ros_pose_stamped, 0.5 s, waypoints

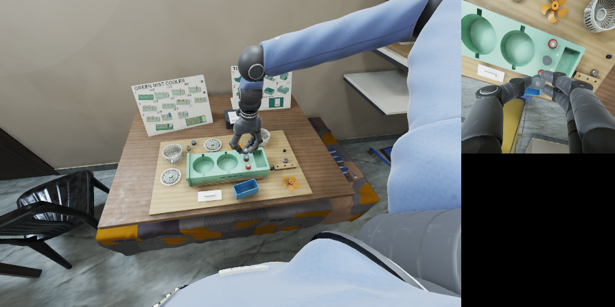R 598 -245 1013, 0 0 -100, 9 -100 0, 17, tips 0 -23 176, 15 14 178, -15 18 178. Base. Head -18 50. Camera 130 -30 1588, 61 -19 -77, -30 -95 0
pose: {position: {x: 0.5982, y: -0.2448, z: 1.0127}, orientation: {x: 0.999, y: 0.046, z: 0.001, w: 0.000}}
gripper: {position: 0.0169}
thumb: {thumb_x: 0.0000, thumb_y: -0.0232, thumb_z: 0.1758}
index: {index_x: 0.0152, index_y: 0.0142, index_z: 0.1778}
middle: {middle_x: -0.0152, middle_y: 0.0182, middle_z: 0.1777}
base: {forward: 0.0000, left: 0.0000, turn_left: 0.000}
head: {pan: -0.307, tilt: 0.867}

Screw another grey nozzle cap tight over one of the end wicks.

pose: {position: {x: 0.5817, y: -0.2585, z: 0.9478}, orientation: {x: 0.992, y: 0.124, z: -0.002, w: -0.001}}
gripper: {position: 0.0013}
thumb: {thumb_x: 0.0000, thumb_y: -0.0167, thumb_z: 0.1735}
index: {index_x: 0.0152, index_y: 0.0115, index_z: 0.1767}
middle: {middle_x: -0.0152, middle_y: 0.0109, middle_z: 0.1753}
base: {forward: 0.0000, left: 0.0001, turn_left: 0.000}
head: {pan: -0.309, tilt: 0.867}
